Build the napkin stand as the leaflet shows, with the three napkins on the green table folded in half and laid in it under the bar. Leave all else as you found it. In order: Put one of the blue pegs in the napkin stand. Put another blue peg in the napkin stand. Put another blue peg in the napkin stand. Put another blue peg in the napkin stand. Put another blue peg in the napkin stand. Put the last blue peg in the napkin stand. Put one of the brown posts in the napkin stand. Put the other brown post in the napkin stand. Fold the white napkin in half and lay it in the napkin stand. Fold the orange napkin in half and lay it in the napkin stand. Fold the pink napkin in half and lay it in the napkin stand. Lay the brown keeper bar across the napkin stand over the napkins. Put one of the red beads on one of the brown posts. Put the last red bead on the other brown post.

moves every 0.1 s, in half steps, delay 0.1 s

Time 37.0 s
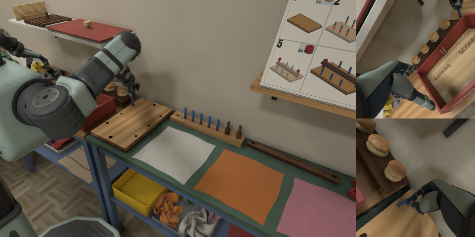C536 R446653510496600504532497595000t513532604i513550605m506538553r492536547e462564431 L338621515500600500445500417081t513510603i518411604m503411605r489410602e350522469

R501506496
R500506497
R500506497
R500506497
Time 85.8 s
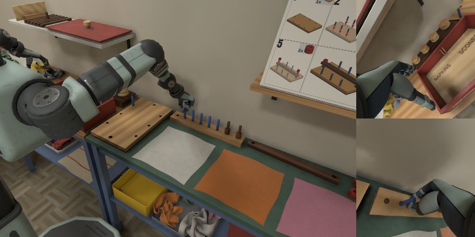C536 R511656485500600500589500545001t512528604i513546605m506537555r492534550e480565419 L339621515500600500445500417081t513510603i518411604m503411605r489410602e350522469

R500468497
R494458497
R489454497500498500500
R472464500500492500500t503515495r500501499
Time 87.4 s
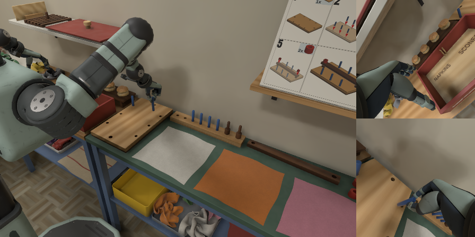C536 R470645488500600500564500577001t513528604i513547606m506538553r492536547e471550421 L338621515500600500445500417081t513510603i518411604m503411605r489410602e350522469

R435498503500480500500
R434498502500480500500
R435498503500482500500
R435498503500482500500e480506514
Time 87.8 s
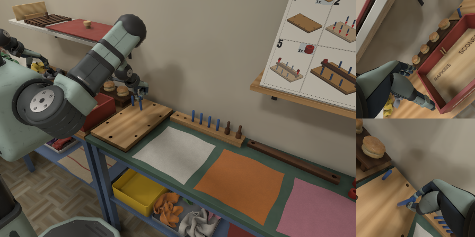C536 R455645490500600500552500586001t513528604i513547606m506538553r492536547e465549424 L338621515500600500445500417081t513510603i518411604m503411605r489410602e350522469

R435500503501482501500
R439500502501482501500
R442498502500482500500
R448500502500484500500
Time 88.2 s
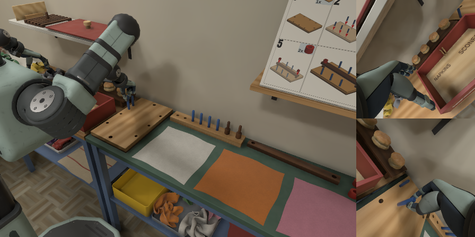C536 R442645491500600500539500592001t513528604i513547606m506538553r492536547e461550427 L338621515500600500445500417081t513510603i518411604m503411605r489410602e350522469

R456506502500488500500
R472514500500492500500
R487522499
R497520497
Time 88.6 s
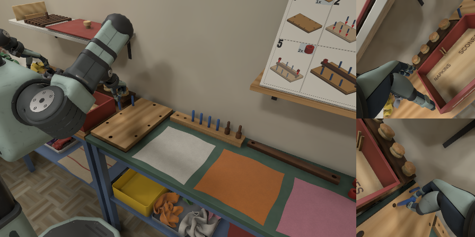C536 R433647492500600500532500595001t513528604i513547606m506538553r492536547e457552429 L338621515500600500445500417081t513510603i518411604m503411605r489410602e350522469

R501512496
R503504497
hold
hold
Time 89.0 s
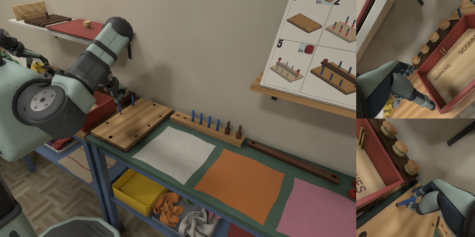C536 R433650492500600500532500595001t513528604i513547606m506538553r492536547e457553430 L338621515500600500445500417081t513510603i518411604m503411605r489410602e350522469

hold
R501502499
R503504500
R504504499
R504506499499500499500
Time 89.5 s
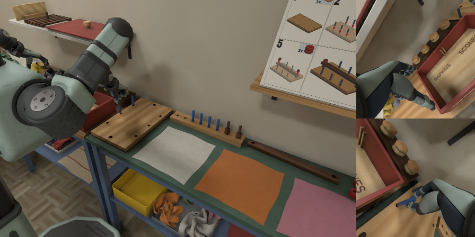C536 R433650492500600500532500595001t513528604i513547606m506538553r492536547e457554430 L338621515500600500445500417081t513510603i518411604m503411605r489410602e350522469

hold
R500504497
R500504497
hold
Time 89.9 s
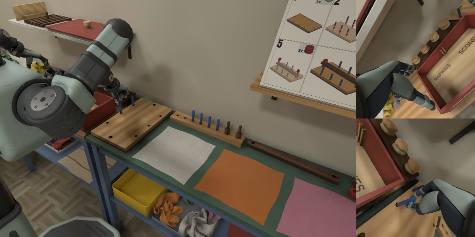C536 R434652492501600499532501595001t513528604i513547606m506538553r492536547e457555430 L338621515500600500445500417081t513510603i518411604m503411605r489410602e350522469

R500502497
R500504497
R500504497
R500506497
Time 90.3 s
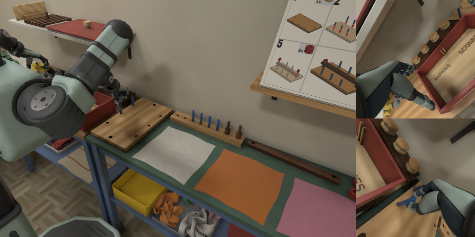C536 R434653492501600499532501595001t513528604i513547606m506538553r492536547e457555431 L338621515500600500445500417081t513510603i518411604m503411605r489410602e350522469

R500508497
R500508497
R503508497
R503508497
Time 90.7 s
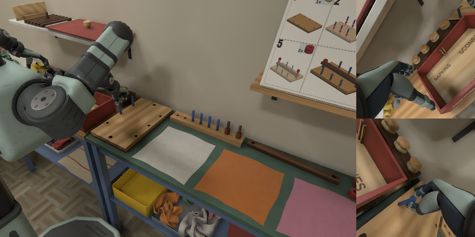C536 R434655492501600499532501595001t513528604i513547606m506538553r492536547e457557431 L338621515500600500445500417081t513510603i518411604m503411605r489410602e350522469

R500508497
R500506497
R500504497
R500504497
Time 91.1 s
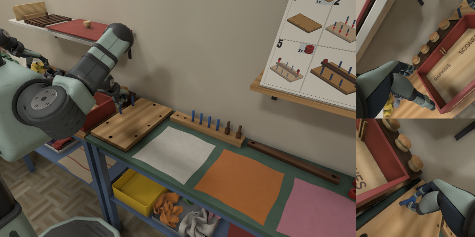C536 R434657492501600499532501595001t513528604i513547606m506538553r492536547e457558432 L338621515500600500445500417081t513510603i518411604m503411605r489410602e350522469

R500504497
R500506497
R500508497
R500498497
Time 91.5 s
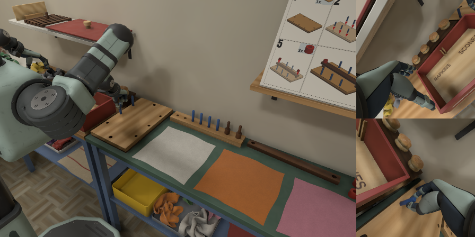C536 R434657492501600500532500595001t513528604i513547605m506538553r492536547e456558432 L338621514500600500445500417081t513510603i518411604m503411605r489410602e350522469

hold
hold
hold
hold
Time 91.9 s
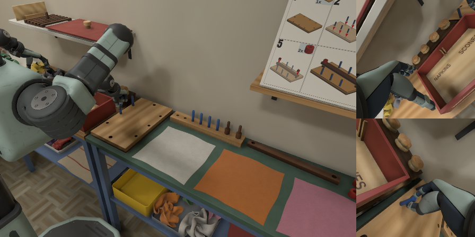C536 R434657492501600499532501595001t513528604i513547605m506538553r492536547e456558432 L338622515500600500445500417081t513510603i518411604m503411605r489410602e350522469

hold
Rt502513495i502489496
R500500497t501505499i501496499
Rt500499500i500501500
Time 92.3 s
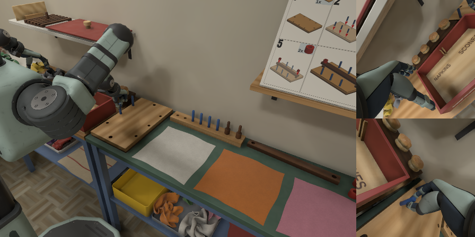C536 R434657492501600499532501595001t513528604i513547606m506538553r492536547e456558432 L338621515500600500445500417081t513510603i518411604m503411605r489410602e350522469

hold
Rt500499500
Rt500499500i500501500
Rt500497500i499502500
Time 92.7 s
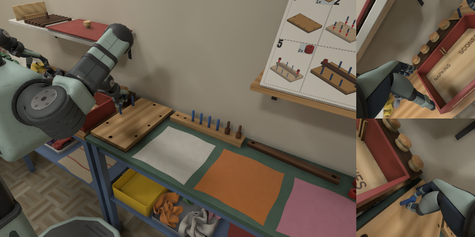C536 R434657492501600499532501595004t513526605i513549606m506538553r492536547e456558432 L338621515500600500445500417081t513510603i518411604m503411605r489410602e350522469

Rt500494499i499508499m500500502r500499502
Rt500493500i499510500m500501503r500499504
Rt500495500i500508500m500500504r500498505
Rt500498500m500497505r500499505
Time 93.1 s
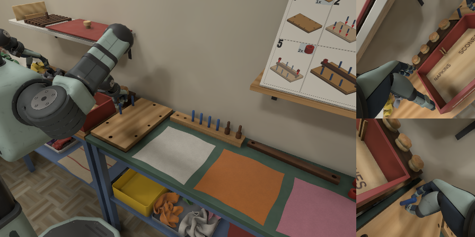C536 R434657492501600499532501595014t513521604i513557605m506538555r492535550e456558432 L338621515500600500445500417081t513510603i518411604m503411605r489410602e350522469

Ri500501500m500498504r500499504
Rm499500504r500500503
Rm499501503
Rm500500502
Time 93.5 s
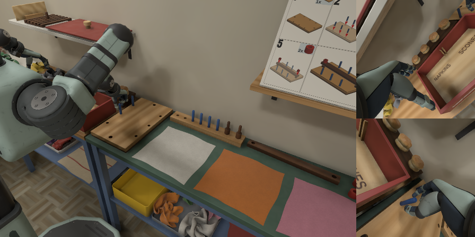C536 R434657492501600499532501595015t513520604i513559606m505536560r492534555e456558432 L338621515500600500445500417081t513510603i518411604m503411605r489410602e350522469

hold
Rm500500501
R500492497
R500486497
R501476496
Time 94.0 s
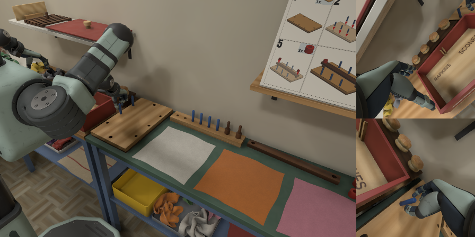C536 R434656492501600499532501595015t513520604i513559606m505536562r492534555e456557432 L338621515500600500445500417081t513510603i518411604m503411605r489410602e350522469

R503466497
R507460496
R514456494500504500500
R532466493500510500500
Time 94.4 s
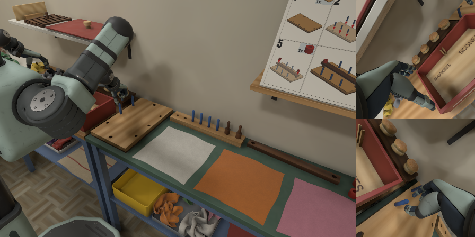C536 R436647492501600499533500594015t513520604i513559606m505536562r492534555e458551429 L338621515500600500445500417081t513510603i518411604m503411605r489410602e350522469

R552484490499514501500
R564494487500516500500
R566498487501516501500
R565500488501516501500
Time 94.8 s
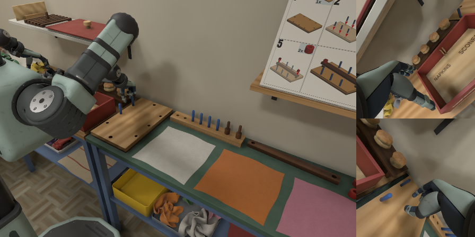C536 R448645490500600499544501590015t513520604i513559606m505536562r492534555e464549425 L339621515500600500445500417081t513510603i518411604m503411605r489410602e350522469

R564500487500516500500
R564498487500518500500
R565498488500518500500
R565500488500516500500
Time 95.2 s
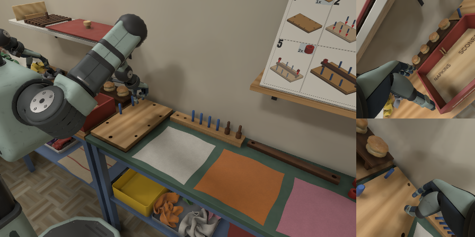C536 R462645488499600499555501583015t513520604i513559606m505536562r492534555e469549421 L338621515500600500445500417081t513510603i518411604m503411605r489410602e350522469

R566500487501516499500e528510486
R564498487501518499500e525510486
R564498487500518500500
R564498487500516500500
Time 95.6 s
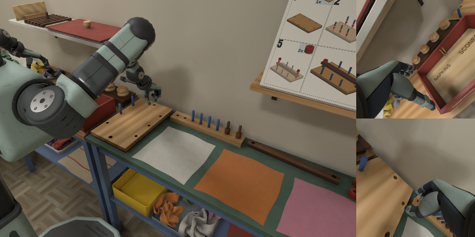C536 R477645485500600500566501575015t513520604i513559606m505536562r492534555e475551417 L338621515500600500445500417081t513510603i518411604m503411605r489410602e350522469

R564498487500516500500
R564500487500516500500
R565500488500518500500
R565498488501518499500
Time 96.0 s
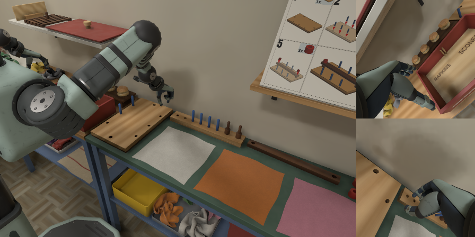C536 R491646483500600499575501566015t513520604i513559606m505536562r492534555e479552415 L338621515500600500445500417081t513510603i518411604m503411605r489410602e350522469

R564498487501516499500
R564498487500516500500
R565498485500518500500
R564500487500518500500
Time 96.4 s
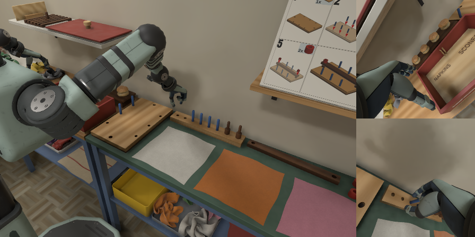C536 R506645481500600500583500556015t513520604i513559606m505536562r492534555e482554412 L339621515500600500445500417081t513510603i518411604m503411605r489410602e350522469

R565500488500516500500
R561504490500514500500
R551514491501514499500
R533528496
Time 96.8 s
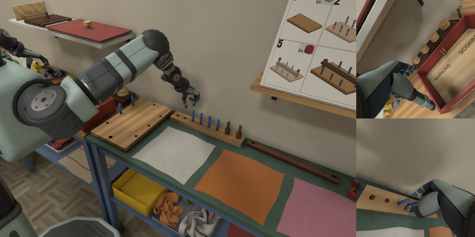C536 R519647479500600500589500546015t513520604i513559606m505536562r492534555e484558412 L339621515500600500445500417081t513510603i518411604m503411605r489410602e350522469

R514538500
R504536501500502500500
R499528499
R497518497
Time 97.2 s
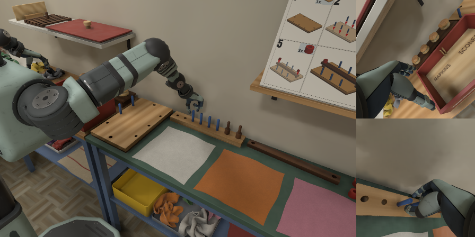C536 R521655479500600500590500544015t513520604i513559606m505536562r492534555e484564415 L339621515500600500445500417081t513510603i518411604m503411605r489410602e350522469

R500510497
R500506497
hold
hold
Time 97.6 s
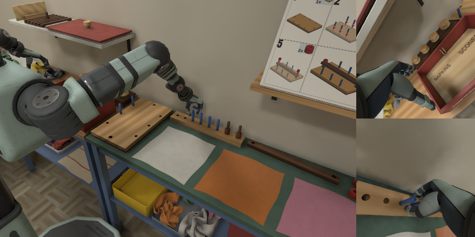C536 R521657479500600500590500544015t513520604i513559606m505536562r492534555e484565415 L339621515500600500445500417081t513510603i518411604m503411605r489410602e350522469

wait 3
R499496499
hold
R499498499
hold
hold
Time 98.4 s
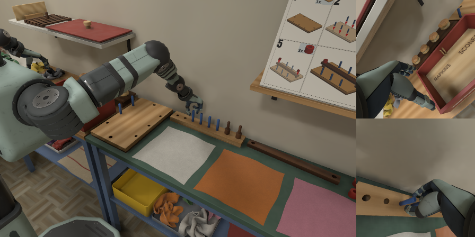C536 R520656480500600500590500544015t513520604i513559606m505536562r492534555e484565415 L339621515500600500445500417081t513510603i518411604m503411605r489410602e350522469

Rt500502500i500496500
R501500499t500504500i500494500
Ri500494500
Rt500504500i501494500
Rt500503500i501494500
Rt500503500i501494500
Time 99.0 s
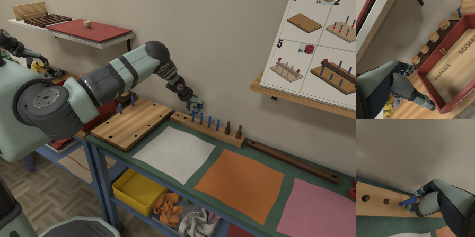C536 R521657480500600500590500544007t513524604i513552606m505536562r492534555e484565415 L339621515500600500445500417081t513510603i518411604m503411605r489410602e350522469

Rt499503500i500494500
Rt499504500i500494499
R500498497t500502499i500496498
Rt501508498i501491497m500500498r500500499
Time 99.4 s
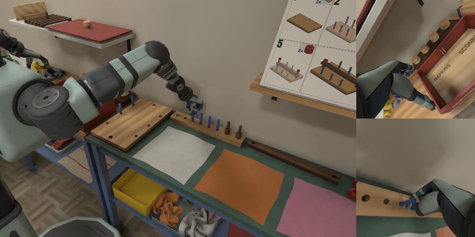C536 R521657480500600500590500544003t512526605i513547606m505536562r492534555e484565415 L339621515500600500445500417081t513510603i518411604m503411605r489410602e350522469

Rt502513496i502487495m500500497r500500497
Rt502514495i502487494
Rt502515495i503485494m500500497
Rt501513496i502488495m500500497r500500498
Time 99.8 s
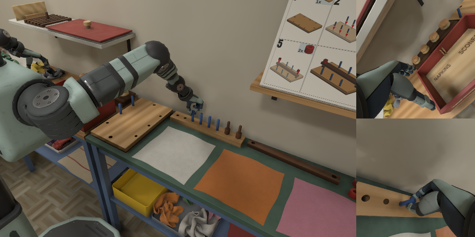C536 R521657480500600500590500544002t513527604i514546605m505537560r492534552e484565415 L339621515500600500445500417081t513510603i518411604m503411605r489410602e350522469

Rt501508498i501492497r500500498
Rt502506499i499493498m500500497r500500498
Rr500500498
Rr500501498
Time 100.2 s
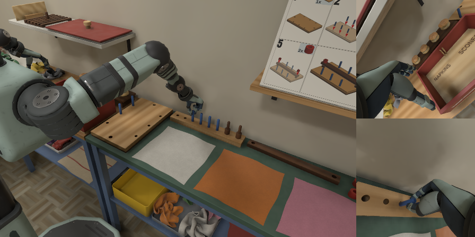C536 R521657480500600500590500544002t512526604i514546606m505537556r492534550e484565415 L339621515500600500445500417081t513510603i518411604m503411605r489410602e350522469

Rm500501499
hold
hold
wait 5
R500492497
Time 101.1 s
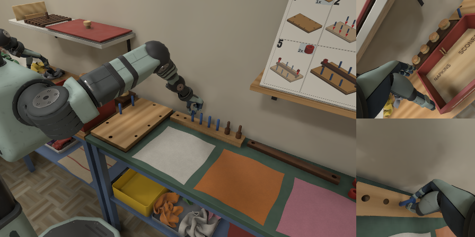C536 R521657480500600500590500544003t513526605i514546606m505538555r492535549e484565415 L339621515500600500445500417081t513510603i518411604m503411605r489410602e350522469

R500486497
R499476496
R497468497
R494458497500498500500e503480489
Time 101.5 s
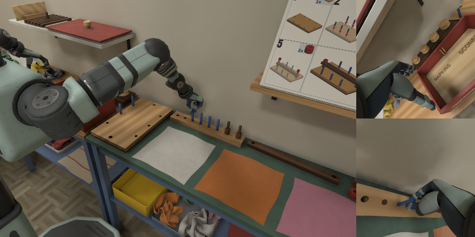C536 R521652480500600500590500544003t513526605i514546606m505538555r492535549e484562414 L339621515500600500445500417081t513510603i518411604m503411605r489410602e350522469

R490454496500496500500
R472462495500492500500
R452476495500488500500
R441488495500486500500
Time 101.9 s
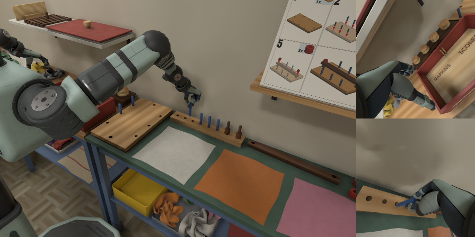C536 R515644479500600500587500550003t513526605i514546606m505538555r492535549e484555411 L339621514500600500445500417081t513510603i518411604m503411605r489410602e350522469

R435496495500484500500
R433498493500482500500
R433498493500482500500
R433498493500482500500
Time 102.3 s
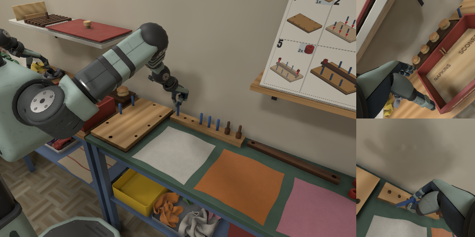C536 R500644478500600500579500561003t513526605i514546606m505538555r492535549e483551410 L339621515500600500445500417081t513510603i518411604m503411605r489410602e350522469

R433500493500484500500
R435500495501484501500
R435500495499482501500
R433498493499482501500
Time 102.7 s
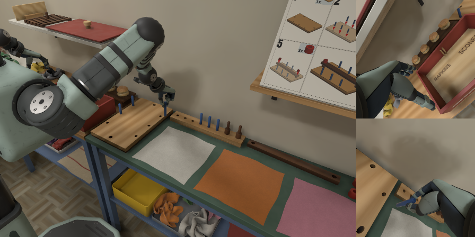C536 R486644477500600500571500571003t513526605i514546606m505538555r492535549e480548411 L338621515500600500445500417081t513510603i518411604m503411605r489410602e350522469

R435498492500484500500t502508498i501494498
R436498493500484500500e490498510
R435498495501482501500e489500511
R435500492500482500500e483496514
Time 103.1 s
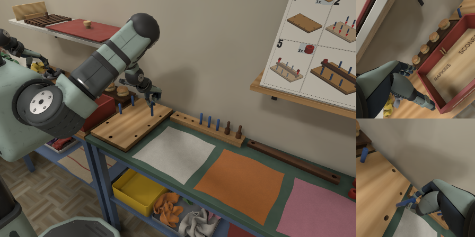C536 R471644476500600500561500579003t513526605i514547606m505538555r492535549e477546413 L338621515500600500445500417081t513510603i518411604m503411605r489410602e350522469

R435500492500482500500
R436500493500484500500
R435498495500484500500
R433498493500482500500
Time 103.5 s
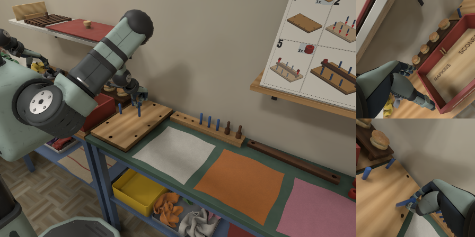C536 R457644475500600500550500587003t514526605i514547606m505538555r492535549e472545417 L338621515500600500445500417081t513510603i518411604m503411605r489410602e350522469

R435498492501482501500
R435500492501482501500
R436498493500484500500
R436498493500484500500
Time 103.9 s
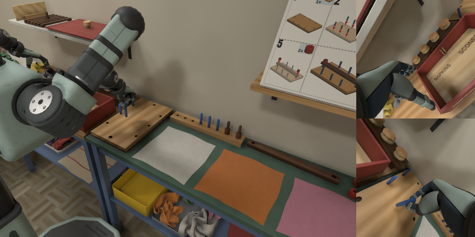C536 R442644474500600500538500593003t514526605i514547606m505538555r492535549e465544421 L338621515500600500445500417081t513510603i518411604m503411605r489410602e350522469

R435498495500482500500
R436500493500482500500
R443500492500484500500
R450500493500488500500
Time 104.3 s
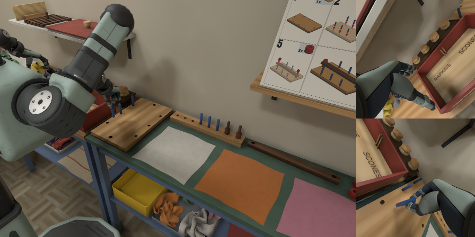C536 R428644473500600500525500597003t514526605i514547606m505538555r492535549e458543424 L338621515500600500445500417081t513510603i518411604m503411605r489410602e350522469

R459502493500490500500
R473510496501492501500
R484516496e500520511
R494514497
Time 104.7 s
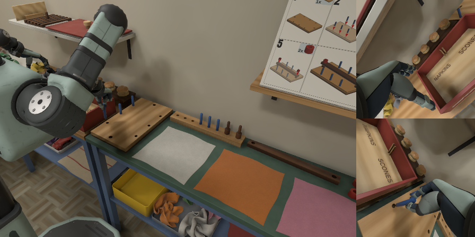C536 R421646473500600500520500598003t514526605i514547606m505538555r492535549e454545427 L338621515500600500445500417081t513510603i518411604m503411605r489410602e350522469

R500510497
hold
R500500497
hold
hold
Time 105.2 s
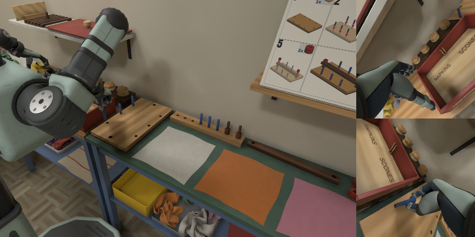C536 R421647473500600500520500598003t514526605i514547606m505538555r492535549e454547428 L338621515500600500445500417081t513510603i518411604m503411605r489410602e350522469

hold
hold
hold
R503500497
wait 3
R500500497499500499500
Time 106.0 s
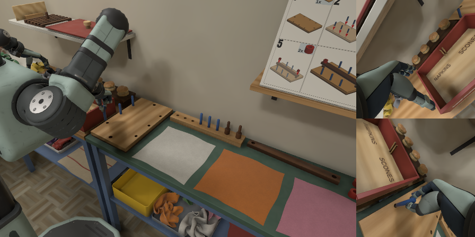C536 R422648473500600500520500598003t514526605i514547606m505538555r492535549e455547427 L338621515500600500445500417081t513510603i518411604m503411605r489410602e350522469

R501504499
R503508500
R503508500499500499500
R503508500
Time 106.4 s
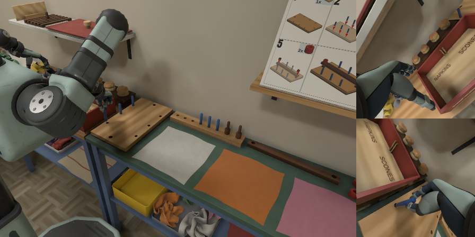C536 R422649473501600499520501598003t514526605i514547606m505538555r492535549e454548428 L338621515500600500445500417081t513510603i518411604m503411605r489410602e350522469

R501508499
R501506499
R501504499
R500504497
